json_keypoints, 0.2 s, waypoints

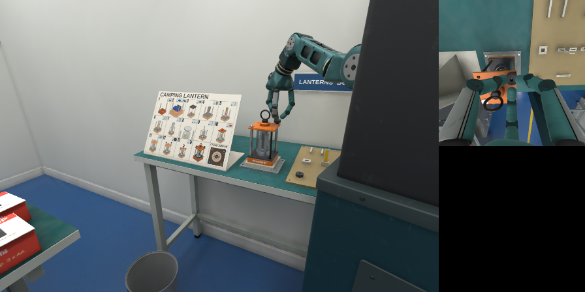R 313 446 186, 0 0 -100, -27 -96 0, 17, tips 0 -17 152, 14 8 152, -14 8 152. Base. Camera -408 41 370, 66 66 -35, 70 -72 -2
{"arm": {"points": [313.1, 446.0, 305.9, 318.1, 463.6, 185.9, 308.3, 428.3, 185.9], "thumb": [0.0, -17.0, 152.5], "index": [14.0, 8.1, 152.2], "middle": [-14.4, 8.3, 152.0]}, "base": [0.0, 0.0, 0.000]}

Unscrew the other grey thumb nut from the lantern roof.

{"arm": {"points": [312.5, 445.3, 294.8, 314.5, 463.6, 174.8, 310.7, 426.8, 174.8], "thumb": [0.0, -17.2, 152.0], "index": [14.5, 7.9, 152.3], "middle": [-14.7, 8.6, 152.1]}}
